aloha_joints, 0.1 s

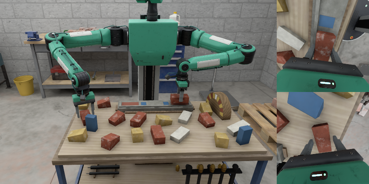R joints 92 67 -113 105 85 -69 17, 528 -408 62, 0 0 -100, 38 -93 0, 70. L joints 80 44 -99 131 -106 82 -3, 403 148 89, 1 -1 -100, -100 1 -1, 52. Torso joints 644. Base. Camera 1513 -155 661, -90 4 -43, 4 100 0
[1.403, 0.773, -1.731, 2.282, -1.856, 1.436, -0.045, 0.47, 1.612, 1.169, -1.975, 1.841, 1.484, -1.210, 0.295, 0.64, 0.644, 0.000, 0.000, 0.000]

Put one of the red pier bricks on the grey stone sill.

[1.384, 0.772, -1.743, 2.271, -1.882, 1.423, -0.050, 0.38, 1.581, 1.160, -1.979, 1.829, 1.465, -1.179, 0.300, 0.64, 0.645, 0.000, 0.000, -0.001]
